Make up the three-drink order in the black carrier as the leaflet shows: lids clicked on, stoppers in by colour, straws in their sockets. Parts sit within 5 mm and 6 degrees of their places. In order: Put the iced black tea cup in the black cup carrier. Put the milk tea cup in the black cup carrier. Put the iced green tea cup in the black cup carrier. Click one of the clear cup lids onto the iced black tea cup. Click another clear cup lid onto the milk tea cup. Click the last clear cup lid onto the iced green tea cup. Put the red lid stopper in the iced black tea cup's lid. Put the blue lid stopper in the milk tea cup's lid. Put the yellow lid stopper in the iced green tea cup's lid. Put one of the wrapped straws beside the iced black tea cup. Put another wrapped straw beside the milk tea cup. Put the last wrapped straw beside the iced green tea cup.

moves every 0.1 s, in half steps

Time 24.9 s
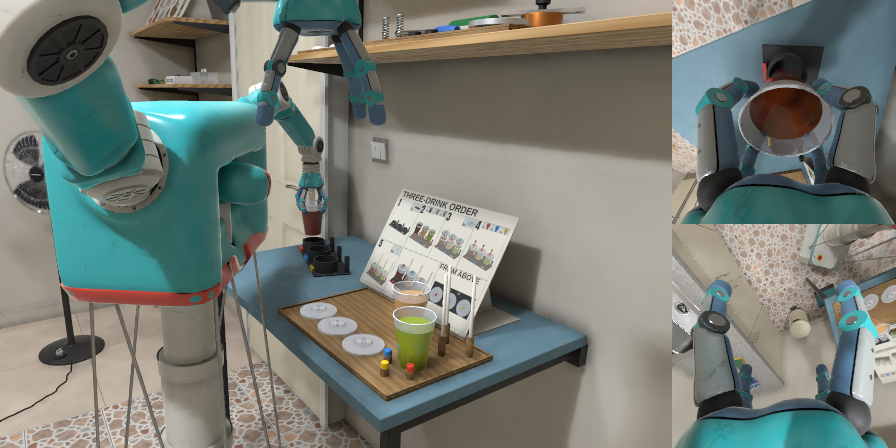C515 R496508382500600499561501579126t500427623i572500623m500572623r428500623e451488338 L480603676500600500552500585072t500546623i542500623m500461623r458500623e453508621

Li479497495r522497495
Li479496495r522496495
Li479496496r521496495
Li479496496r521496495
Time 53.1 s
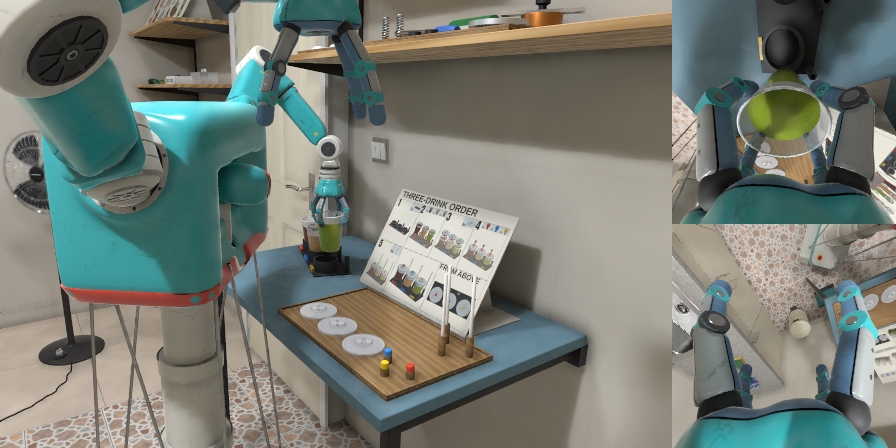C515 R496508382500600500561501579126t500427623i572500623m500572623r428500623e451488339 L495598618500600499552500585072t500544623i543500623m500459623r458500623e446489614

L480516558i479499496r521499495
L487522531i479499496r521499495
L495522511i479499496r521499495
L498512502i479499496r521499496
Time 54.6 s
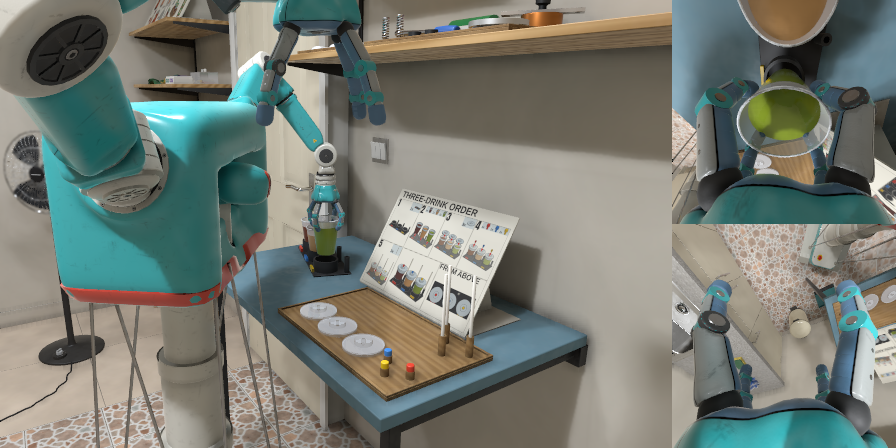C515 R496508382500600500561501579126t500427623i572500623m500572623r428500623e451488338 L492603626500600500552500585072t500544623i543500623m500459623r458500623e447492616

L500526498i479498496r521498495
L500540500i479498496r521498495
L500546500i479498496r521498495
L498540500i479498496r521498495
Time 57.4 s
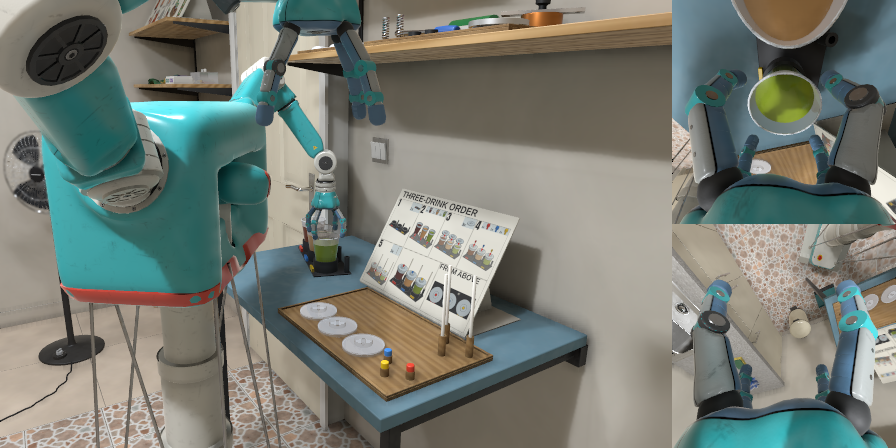C515 R496508382500600500561501579126t500427623i572500623m500572623r428500623e451488338 L492609626500600500552500585100t500557623i557500623m500443623r443500623e449496617

hold
hold
L500500500
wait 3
L501482494t500489500i491500500m500509500r508500500
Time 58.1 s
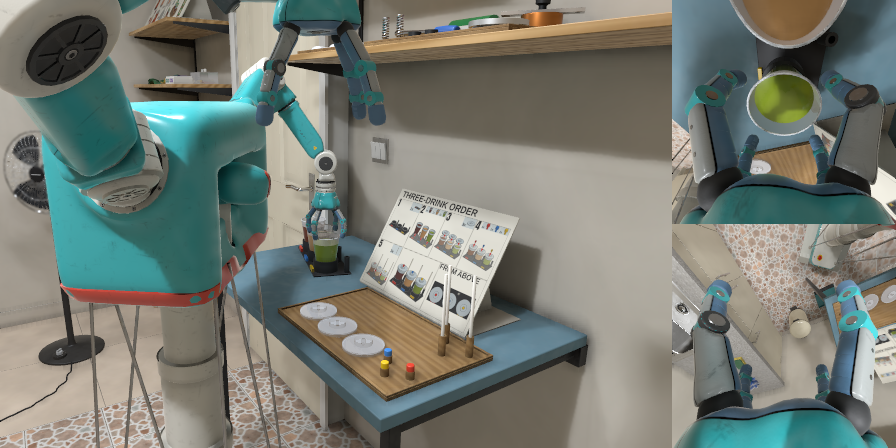C515 R496508382500600500561501579126t500427623i572500623m500572623r428500623e451488338 L493609626500600500552500585100t500557623i557500623m500443623r443500623e449496617

L506468483t500485500i488500500m500512500r512500500
L520468460t500488500i488500500m500512500r512500500
L531476434t500495500i488500500m500512500r512500500
L542490415i488500500m500512500r512500500
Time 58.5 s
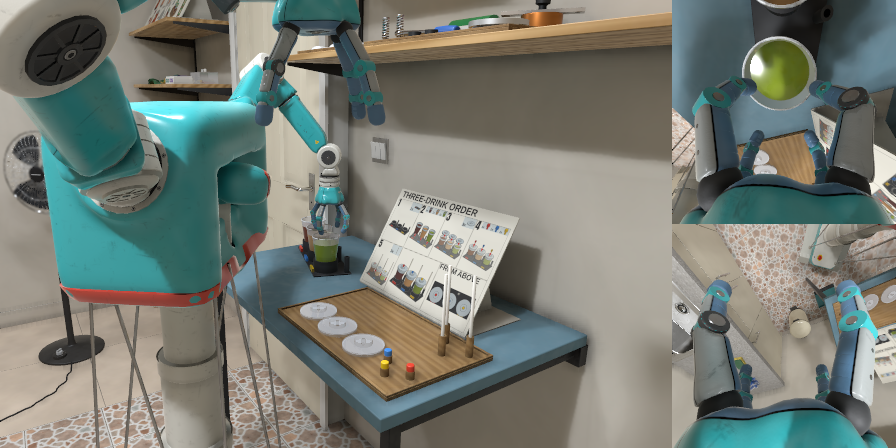C515 R496508382500600500561501579126t500427623i572500623m500572623r428500623e451488338 L497603617500600500552500585073t500543623i544500623m500456623r456500623e449494616

L542504405t500498500i489500500m500511500r512500500
L538514402t500492500i495500500m500505500r505500500
L534520398
L528522397500500502500t500490498i486500496m500514496r514500496
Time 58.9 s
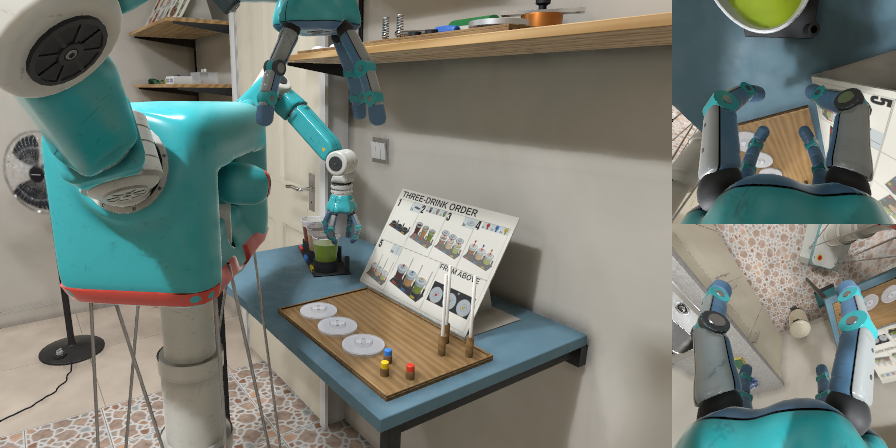C515 R496508382500600500561501579126t500427623i572500623m500572623r428500623e451488338 L504605599501600500552500585060t500539623i535500623m500465623r465500623e455504620

L519526395t500497500i497500500m500502500r503500500
L509528394t500490498i487500497m500512497r513500497e551580505
L497528396t500500501i504500502m500495502r496500502e552580497
L485528397e549582491
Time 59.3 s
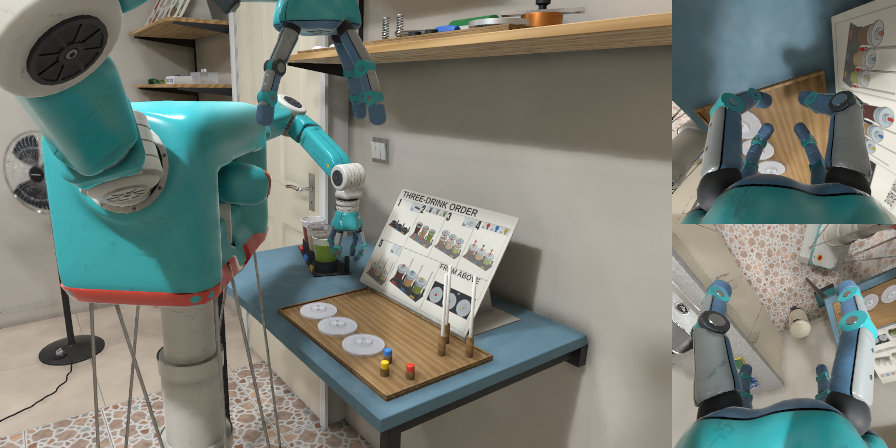C515 R496508382500600500561501579126t500427623i572500623m500572623r428500623e451488338 L508611573500600500553500585042t500529622i526500622m500474621r474500622e465523621

L470530401
L454530406
L445530415m500499500r498500500
L441530432
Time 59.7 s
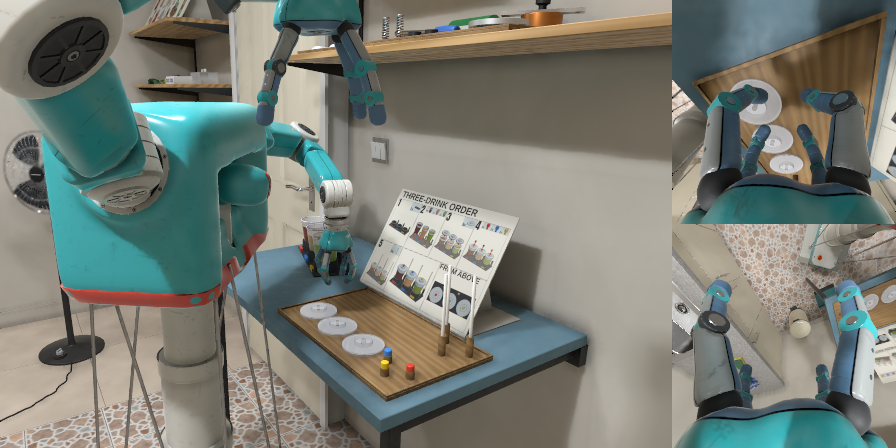C515 R496508382500600500561501579126t500427623i572500623m500572623r428500623e451489339 L499618552500600500552500585052t500533623i532500623m500467623r468500624e474541617

L442526448500500500500
L458522468
L476518482
L489510493
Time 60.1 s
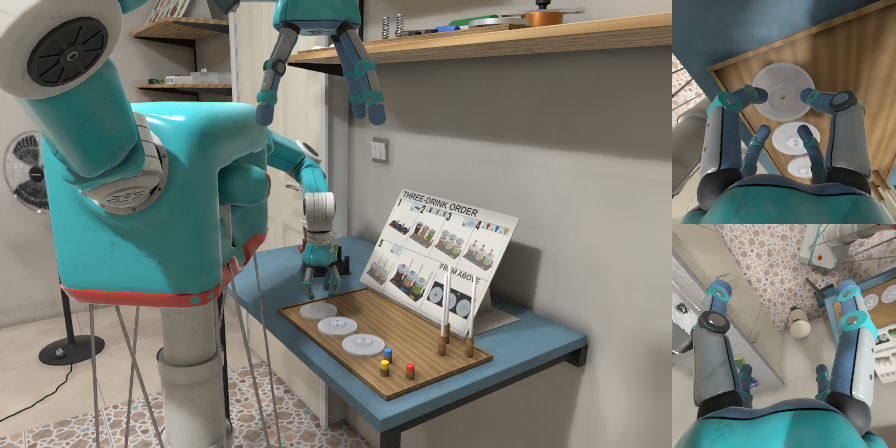C515 R496508382500600500561501579126t500427623i572500623m500572623r428500623e451489339 L490623544500600499552500585052t500533623i532500623m500467623r467500623e475552614

L496502498
hold
hold
hold
Le508492497
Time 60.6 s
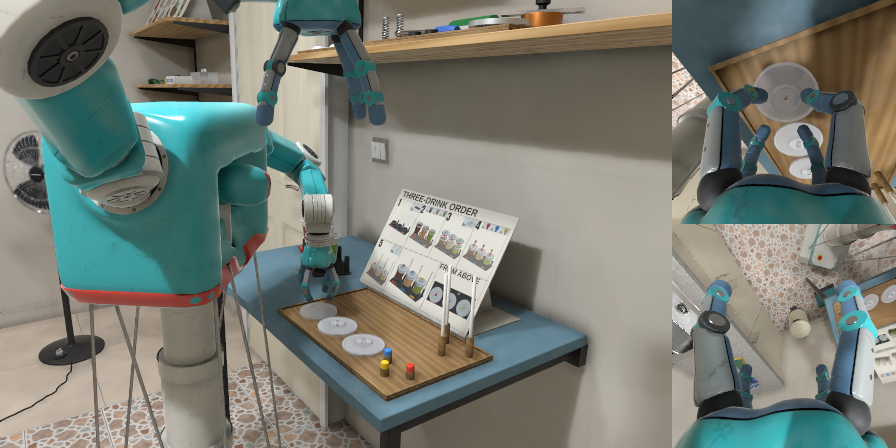C515 R496508382500600500561501579126t500427623i572500623m500572623r428500623e451489339 L490624544500600499552501585052t500533623i532500623m500467623r467500623e474553614

Le522478496
Le530468495
Le530468495
Le529470491
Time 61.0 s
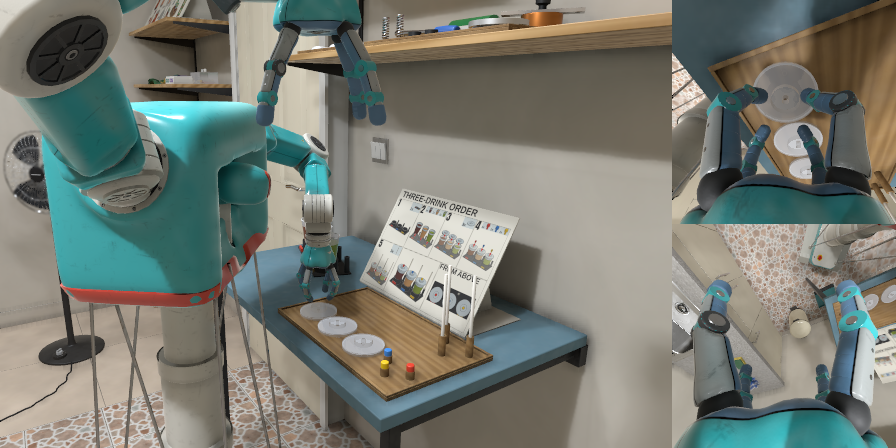C515 R496508382500600500561501579126t500427623i572500623m500572623r428500623e451488338 L490624544500600499552500585052t500533623i532500623m500467623r467500623e480547613

Le525474493
hold
hold
hold
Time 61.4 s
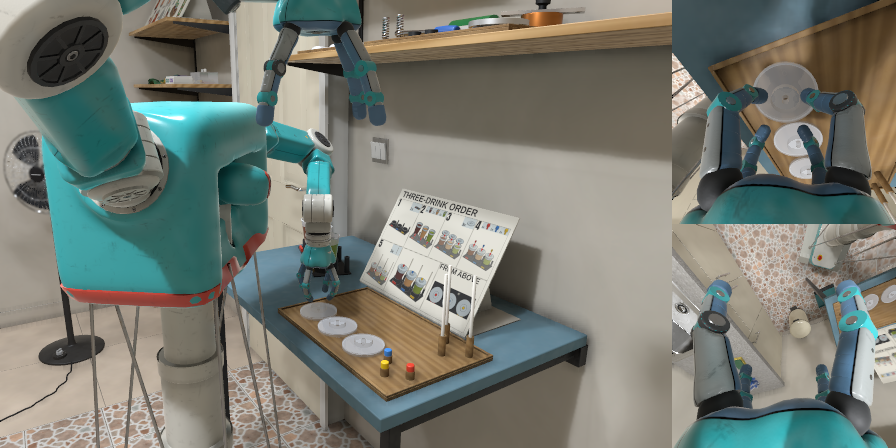C515 R496508382500600500561501579126t500427623i572500623m500572623r428500623e451489339 L490624544500600499553500585052t500533623i532500623m500467623r467500623e483544612

L502514500
L504532502
L502540502
L500538502
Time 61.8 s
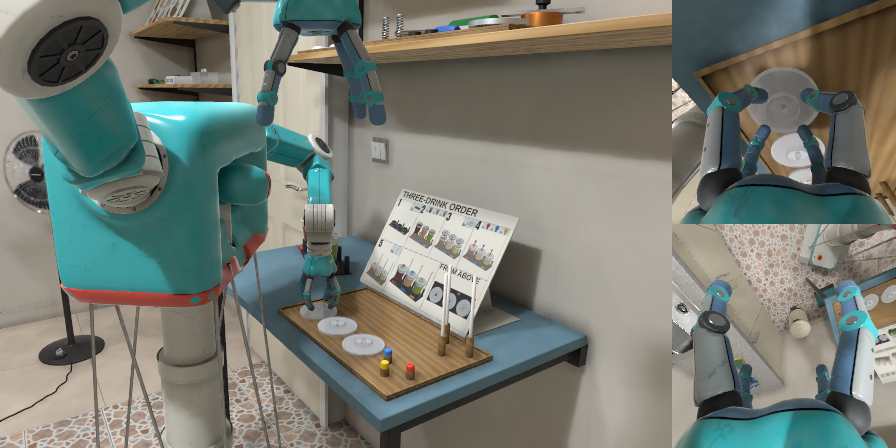C515 R496508382500600500561501579126t500427623i572500623m500572623r428500623e451488339 L490631544500600499553501585052t500533623i532500623m500467623r467500623e483547611

L498528500e503516492
L500518500
Li501500500
hold
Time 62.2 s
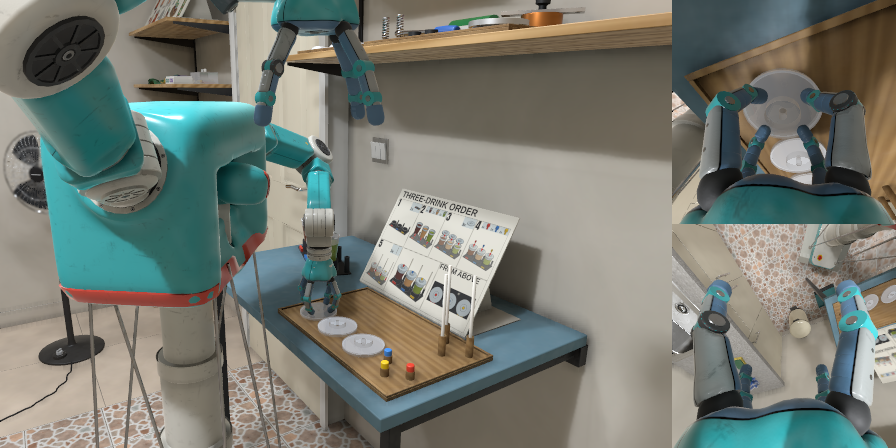C515 R496508382500600500561500579126t500427623i572500623m500572623r428500623e451488338 L491633544500600499553501585052t500533623i532500623m500468623r468500623e483549611

hold
L498506502t500492500i492500500m500507500r507500500
L498500502t500488500i489500500m500511500r511500500
Li489500500m500511500r511500500
